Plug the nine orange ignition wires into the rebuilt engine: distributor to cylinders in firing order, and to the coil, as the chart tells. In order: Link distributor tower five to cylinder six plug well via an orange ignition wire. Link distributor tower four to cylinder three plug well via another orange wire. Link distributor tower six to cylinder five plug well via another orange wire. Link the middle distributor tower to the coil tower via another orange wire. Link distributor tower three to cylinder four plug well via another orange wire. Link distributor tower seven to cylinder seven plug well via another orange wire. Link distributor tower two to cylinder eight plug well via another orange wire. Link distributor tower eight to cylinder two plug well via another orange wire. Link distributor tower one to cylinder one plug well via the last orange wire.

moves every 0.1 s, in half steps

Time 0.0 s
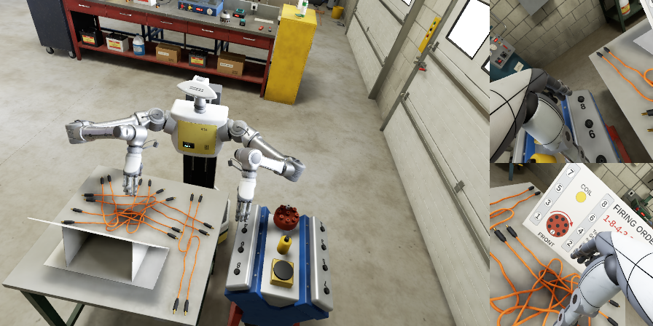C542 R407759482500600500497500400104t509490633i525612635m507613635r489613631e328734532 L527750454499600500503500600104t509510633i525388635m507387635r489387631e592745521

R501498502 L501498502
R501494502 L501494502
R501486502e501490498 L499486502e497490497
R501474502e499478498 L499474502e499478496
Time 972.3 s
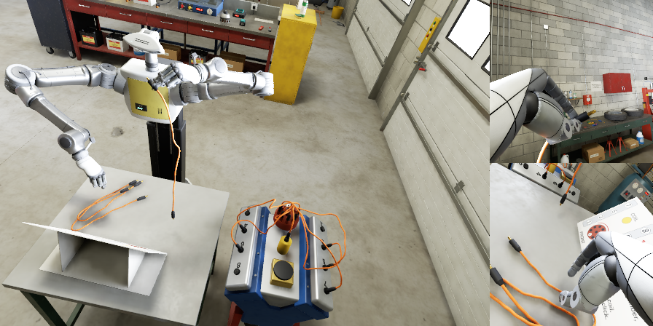C542 R365765481499600500582501443015t515528634i516573636m507547580r489543571e278677539 L438628479420550466514569571000t517459633i518439634m507452568r489454561e539659570

R508486506e507492496 Lt499472487
Re505498497 Lt499472487
Lt499472487
Lt499472487
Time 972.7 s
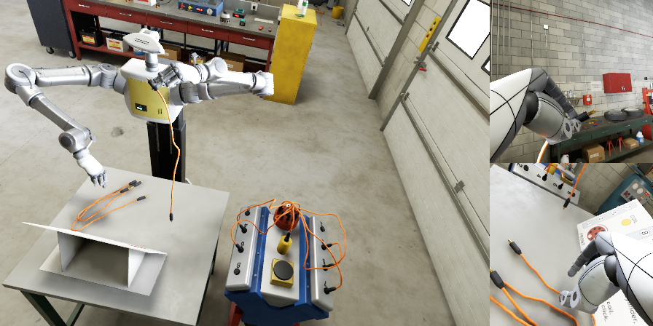C542 R366764481499600500582501443015t515528634i516573636m507547580r489543571e278676539 L438628479420550466514569571000t517459633i518439634m507452568r489454561e539659570

Lt499472487
Lt499472487
Lt499472487
Lt499472487
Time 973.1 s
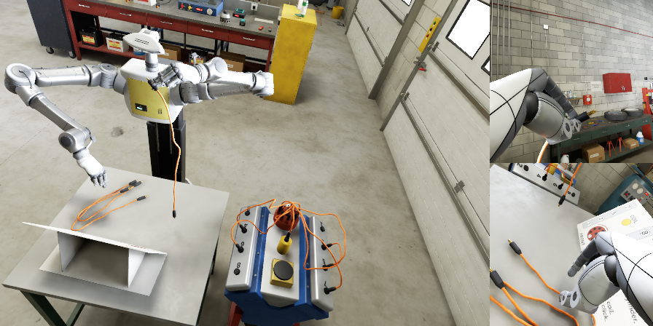C542 R366764481499600500582501443015t515528634i516573636m507547580r489543571e278676539 L438628479420550466514569571000t517459633i518439634m507452568r489454561e539659570

Lt499472487
Lt499472487
Lt499472487
Lt499472487
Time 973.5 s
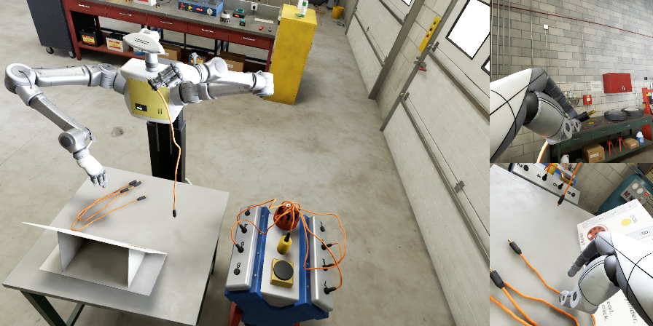C542 R366764481500600500582501443015t515528634i516573636m507547580r489543571e278676539 L438628479420550466514569571000t517459633i518439634m507452568r489454561e539659570

Lt499472487
Lt499472487
Lt499472487
Lt499472487
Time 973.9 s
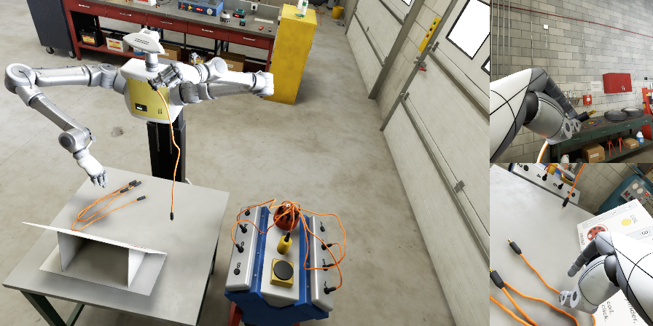C542 R366764481500600500582501443015t515528634i516573636m507547580r489543571e278676539 L438628479420550466514569571000t517459633i518439634m507452568r489454561e539659570

Lt499472487
Lt499472487
Lt499472487
Lt499472487
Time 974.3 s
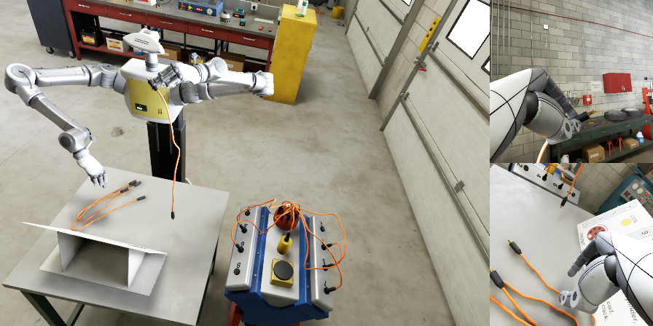C542 R366764481500600500582501443015t515528634i516573636m507547580r489543571e278676539 L438628479420550466514569571000t517459633i518439634m507452568r489454561e539659570

Lt499472487
Lt499472487
Lt499472487
Lt499472487
Lt499472487
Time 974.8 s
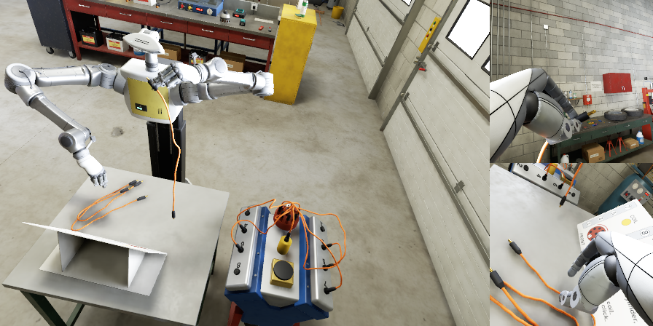C542 R366764481500600500582501443015t515528634i516573636m507547580r489543571e278676539 L438628479420550466514569571000t517459633i518439634m507452568r489454561e539659570

Lt499472487
Lt499472487
Lt499472487
Lt499472487
Lt499472487
Lt499472487
Lt499472487
Lt499472487
Lt499472487
Lt499472487
Lt499472487
Lt499472487
Lt499472487
Lt499472487
Lt499472487
Lt499472487
Lt499472487
Lt499472487
Lt499472487
Lt499472487
Lt499472487
Lt499472487
Lt499472487
Lt499472487
Lt499472487
Lt499472487
Lt499472487
Lt499472487
Lt499472487
Lt499472487
Lt499472487
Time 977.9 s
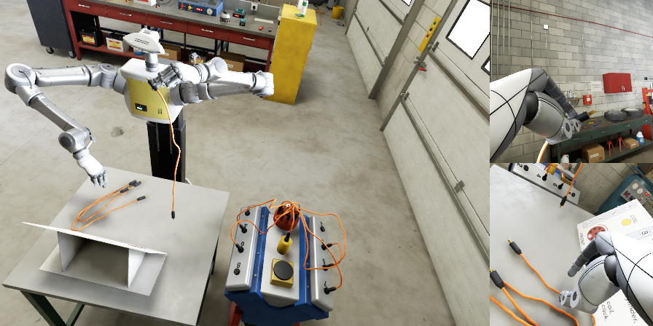C542 R366764481500600500582501443015t515528634i516573636m507547580r489543571e278676539 L438628479420550466514569571000t517459633i518439634m507452568r489454561e539659570

Lt499472487
Lt499472487
Lt499472487
Lt499472487
Lt499472487
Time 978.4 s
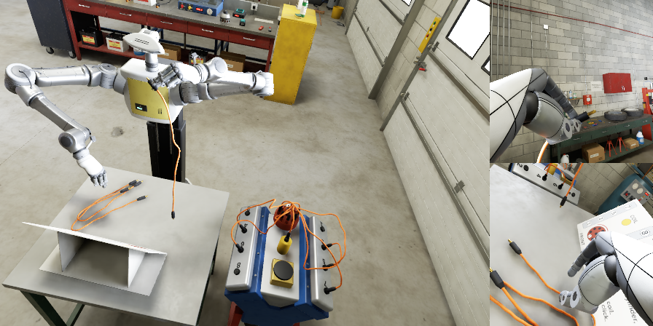C542 R366764481500600500582501443015t515528634i516573636m507547580r489543571e278676539 L438628479420550466514569571000t517459633i518439634m507452568r489454561e539659570

Lt499472487
Lt499472487
Lt499472487
Lt499472487
Lt499472487
Lt499472487
Lt499472487
Lt499472487
Lt499472487
Lt499472487
Lt499472487
Lt499472487
Lt499472487
Lt499472487
Lt499472487
Lt499472487
Lt499472487
Lt499472487
Lt499472487
Lt499472487
Lt499472487
Lt499472487
Lt499472487
Lt498472487
Lt498472487
Lt498472487
Lt498472487
Lt498472487
Lt498472487
Lt498472487
Lt498472487
Lt498472487
Lt498472487
Lt498472487
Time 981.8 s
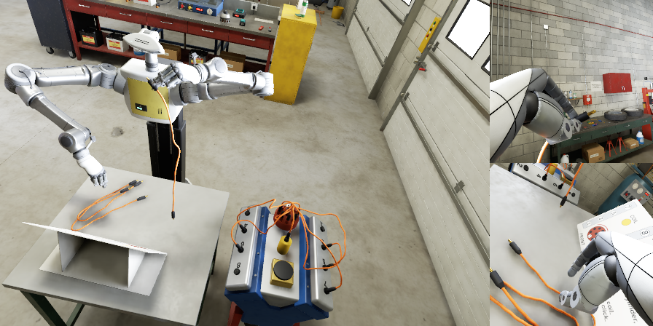C542 R366764481500600500582501443015t515528634i516573636m507547580r489543571e278676539 L438628479420550466514569571000t517459633i518439634m507452568r489454561e539659570

Lt498472487
Lt498472487
Lt498472487
Lt498472487
Lt498472487
Lt498472487
Lt498472487
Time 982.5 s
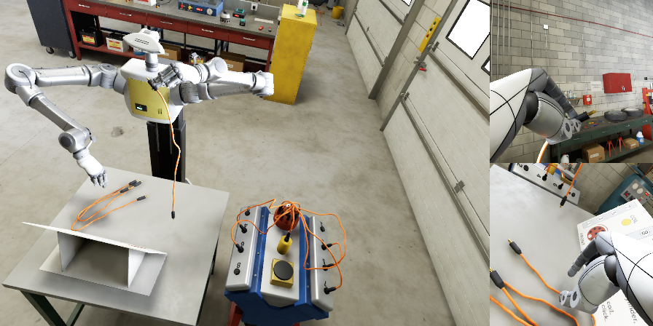C542 R366764481500600500582501443015t515528634i516573636m507547580r489543571e278676539 L438628479420550466514569571000t517459633i518439634m507452568r489454561e539659570

Lt498472487
Lt498472487
Lt498472487
Lt498472487
Lt498472487
Lt498472487
Lt498472487
Lt498472487
Lt498472487
Lt498472487
Lt498472487
Lt498472487
Lt498472487
Lt498472487
Lt498472487
Lt498472487
Lt498472487
Lt498472487
Lt498472487
Lt498472487
Lt498472487
Lt498472487
Lt498472487
Lt498472487
Lt498472487
Lt498472487
Lt498472487
Lt498472487
Lt498472487
Lt498472487
Lt498472487 B500501501
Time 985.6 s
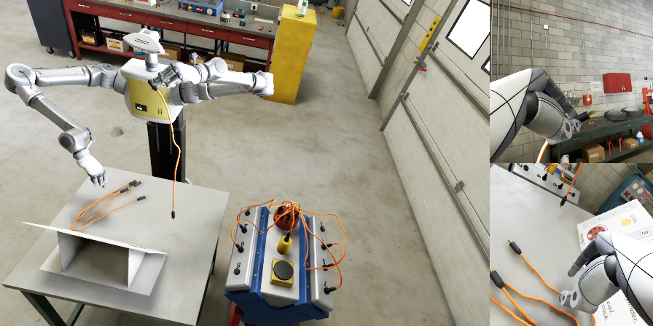C542 R366764481500600500582501443015t515528634i516573636m507547580r489543571e278676539 L438628479420550466514569571000t517459633i518439634m507452568r489454561e539659570

Lt498472487 B497509510
Lt498472487 B493521526
Lt498472487 B487535543
Lt498472487 B483547556
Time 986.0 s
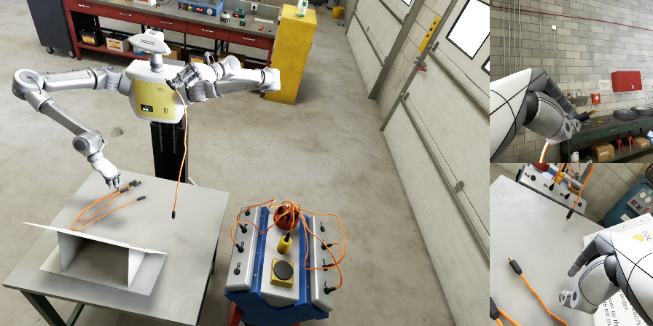C542 R388764480500600500587500450015t515528634i516573636m507547580r489543571e292676533 L459628485424551460508569572000t517459633i518439634m507452568r489454561e551659581

Lt498472487 B480554564
Lt498472487 B479557568
Lt498472487 B479556568
Lt498472487 B481550561
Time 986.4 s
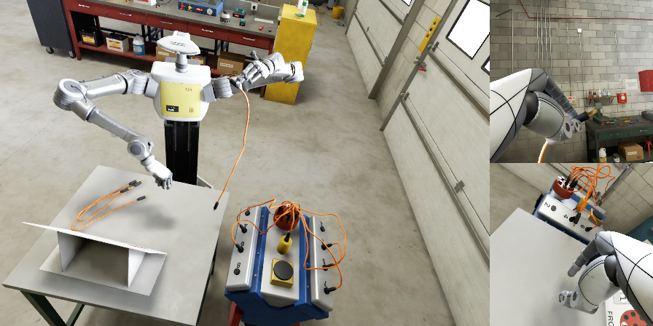C542 R442764488499600500595501468015t515528634i516573636m507547580r489543571e335676520 L512628506433550446494569572000t517459633i518439634m507452568r489454561e580659617

Lt498472487 B485540549
Lt498472487 B490527533
Lt498472487 B496513516
Lt498472487
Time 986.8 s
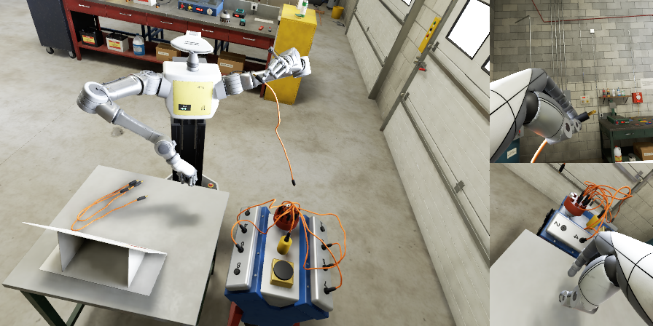C542 R463763494499600500597501476015t515528634i516573636m507547580r489543571e359676517 L531628519437550440488569571000t517459633i518439634m507452568r489454561e592659637

R491502496 Lt498472487
R498500501499500498500 Lt498472487
Lt498472487
Lt498472487
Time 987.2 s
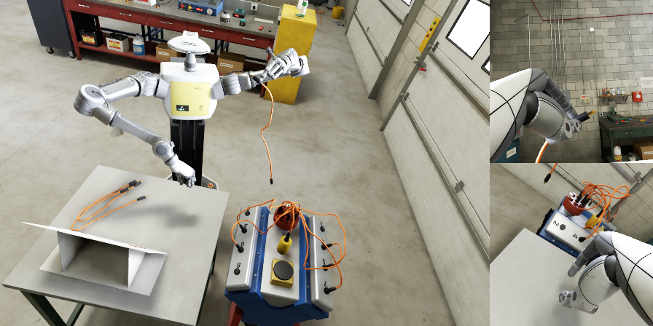C542 R462764494500600500597500476015t515528634i516573636m507547580r489543571e359676517 L530628517437550440488569571000t517459633i518439634m507452568r489454561e592659638

Lt498472487
Lt498472487
Lt498472487
Lt498472487
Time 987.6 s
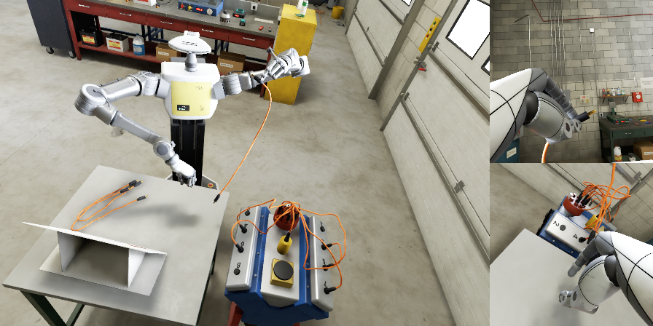C542 R462764494500600500597500476015t515528634i516573636m507547580r489543571e359676517 L530628517437550441488569571000t517459633i518439634m507452568r489454561e593659638

R497498503 Lt498472487
R499498504 Lt498472487
Lt498472487
Lt498472487
